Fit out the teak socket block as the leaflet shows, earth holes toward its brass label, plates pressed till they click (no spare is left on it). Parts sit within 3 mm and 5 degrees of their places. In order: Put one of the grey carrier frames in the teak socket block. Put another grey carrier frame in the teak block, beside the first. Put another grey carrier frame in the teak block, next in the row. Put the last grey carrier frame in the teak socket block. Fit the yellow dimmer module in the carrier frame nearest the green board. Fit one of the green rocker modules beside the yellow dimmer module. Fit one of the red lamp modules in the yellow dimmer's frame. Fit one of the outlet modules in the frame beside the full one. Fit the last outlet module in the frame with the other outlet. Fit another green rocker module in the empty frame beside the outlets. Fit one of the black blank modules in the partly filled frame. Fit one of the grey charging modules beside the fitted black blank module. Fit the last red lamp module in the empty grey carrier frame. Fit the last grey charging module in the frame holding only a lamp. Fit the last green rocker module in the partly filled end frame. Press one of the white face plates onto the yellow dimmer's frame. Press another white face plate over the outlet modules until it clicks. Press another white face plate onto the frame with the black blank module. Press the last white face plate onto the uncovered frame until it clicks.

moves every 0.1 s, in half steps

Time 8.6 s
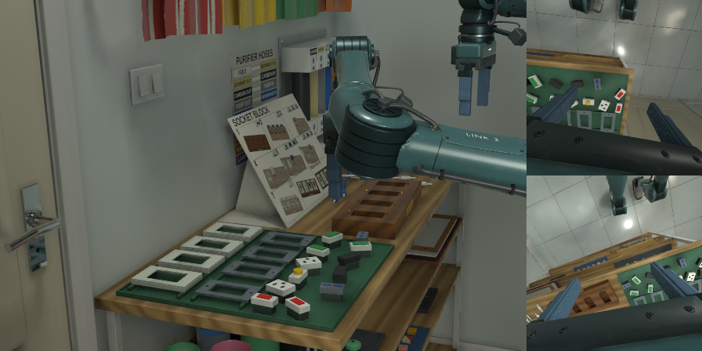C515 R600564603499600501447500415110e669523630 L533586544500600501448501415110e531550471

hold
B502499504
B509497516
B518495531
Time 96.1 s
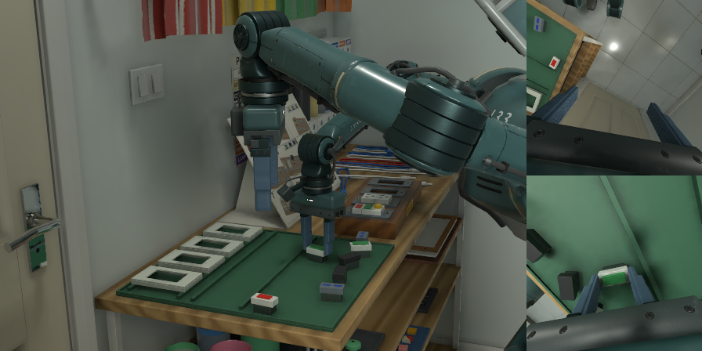C515 R523639612499600499423500564043e576559660 L497573492499600501491501400110e541539434

R500490500500500500490
R500474500
R500450500e509478502
R500424503e516472505
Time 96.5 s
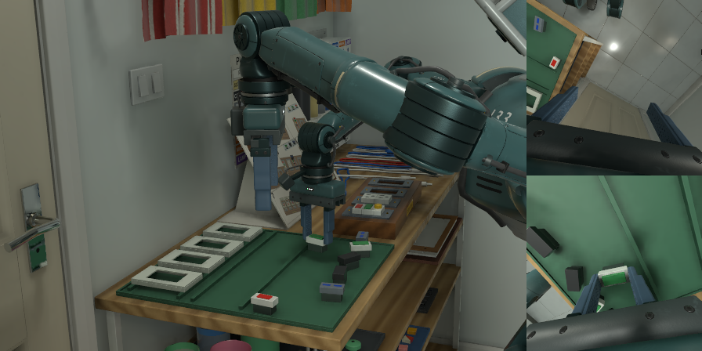C515 R523631612499600499423500564043e577557660 L497573492499600501491501400110e541539434

R514422525501508498500e539478514
R538444560501524498500
R553470589501536498500
R561490602501540498500
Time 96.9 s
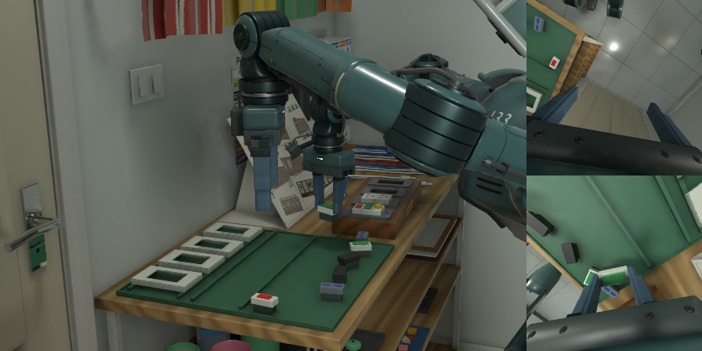C515 R532620627499600500437500578043e592557666 L497573492499600501491501400110e541539434

R565498608501542498500
R566500609501542498500
R567502612501542498500
R567502612501544498500
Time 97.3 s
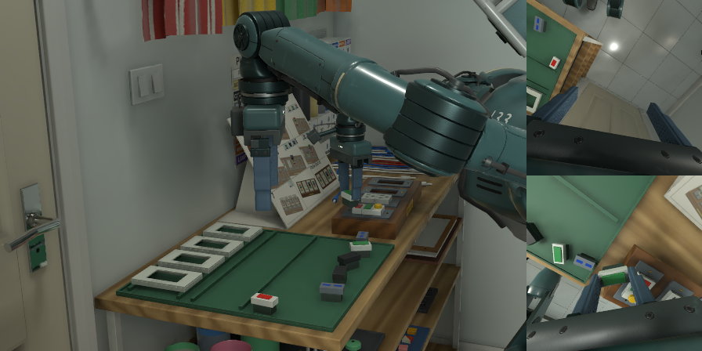C515 R547620650500600499465501594043e617568668 L497573492499600501491501400110e541539434

R565500610503544500500
R567500614503544500500
R567502614501544498500e563534479
R567502612501544498500e547532480
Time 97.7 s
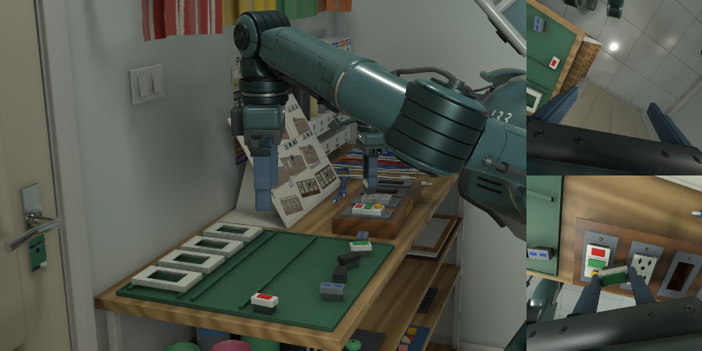C515 R562620674499600499498501600043e634577664 L497573492499600501491501400110e541539434

R567502612501542498500e535524483
R568500613504542498500e526506489
R563500604504540498500e519488494
R552504591503536500500e512490497
